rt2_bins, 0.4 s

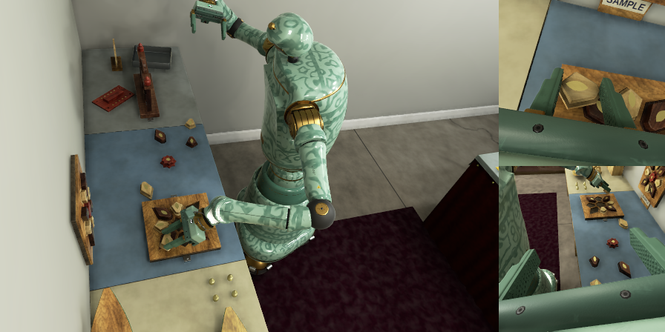R 396 -229 387, 0 92 -40, 97 10 23, 110. L 562 489 80, 81 9 -58, 11 -99 -1, 45. Base. Camera 550 1148 1161, -20 -65 -73, -98 14 14

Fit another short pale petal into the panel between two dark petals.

0 128 128 128 128 128 128 0 99 103 122 126 127 130 175 128 128 128
